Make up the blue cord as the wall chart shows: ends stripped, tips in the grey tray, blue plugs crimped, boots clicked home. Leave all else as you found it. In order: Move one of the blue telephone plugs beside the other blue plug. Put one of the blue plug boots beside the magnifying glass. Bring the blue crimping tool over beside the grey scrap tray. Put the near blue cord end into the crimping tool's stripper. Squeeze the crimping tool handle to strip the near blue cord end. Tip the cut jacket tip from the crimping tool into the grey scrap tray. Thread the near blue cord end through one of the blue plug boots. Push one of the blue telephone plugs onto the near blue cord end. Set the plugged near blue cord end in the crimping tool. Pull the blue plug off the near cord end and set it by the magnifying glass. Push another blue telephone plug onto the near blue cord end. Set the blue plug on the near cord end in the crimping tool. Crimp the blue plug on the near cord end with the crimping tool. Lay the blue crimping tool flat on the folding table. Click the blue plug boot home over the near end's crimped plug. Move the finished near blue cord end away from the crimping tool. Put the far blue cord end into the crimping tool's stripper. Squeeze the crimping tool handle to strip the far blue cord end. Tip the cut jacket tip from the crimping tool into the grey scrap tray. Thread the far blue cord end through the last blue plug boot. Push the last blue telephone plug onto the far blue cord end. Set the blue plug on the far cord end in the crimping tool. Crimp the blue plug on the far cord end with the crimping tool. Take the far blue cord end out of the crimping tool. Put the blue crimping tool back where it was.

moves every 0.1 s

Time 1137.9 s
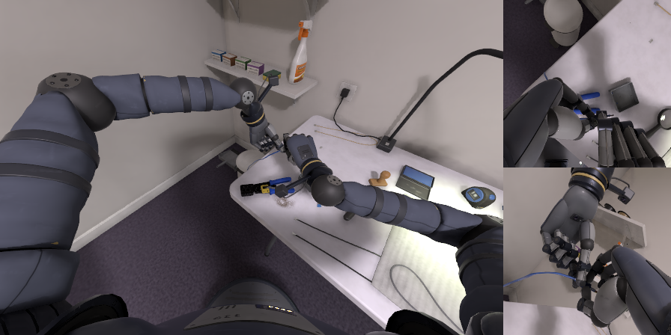C550 R529596358491568572475428565001t517535607i519556608m506545563r490543556l478542551e617585281 L524595356569559457523427435000t516459624i518446626m506455562r490457556l478458551e426536321 E502550

hold
Rt500503499i500496498
Rt500500501i499500500
Rt500498500i499502500
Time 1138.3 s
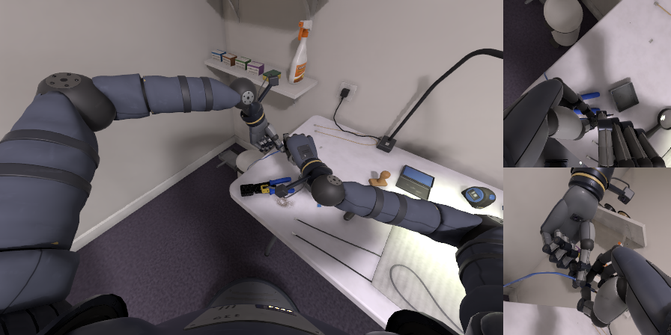C550 R529596358491568572476428565001t517534607i518556608m506545563r490543556l478542551e617585281 L524595356569559458523427435000t517459624i518446626m506455562r490457556l478458551e426536321 E502550

Rt500497501i500503500
Rt500496500i500504500
Rt500496500i499507500m500499503r500499502l500499501
Rt500498499m500499507r500498504l501497503
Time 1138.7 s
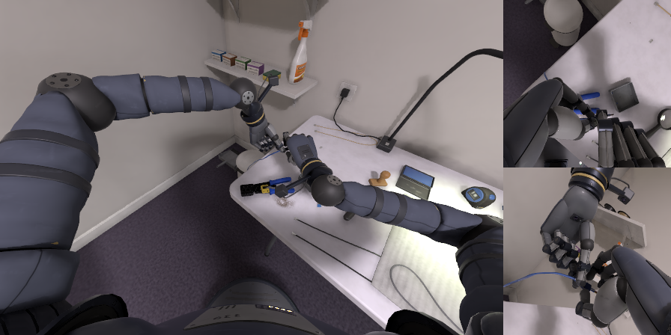C550 R529595358491568572476428565008t517530607i518563608m506544565r490542557l478541551e617585281 L524595356569559458523427435000t517459624i518446626m506455562r490457556l478458551e426536321 E502550

Rm500498507r500499503l501498505
Rm500500506r500499506
Rm500500504l500500502
Ri500499500m500501503r500499505l500500502
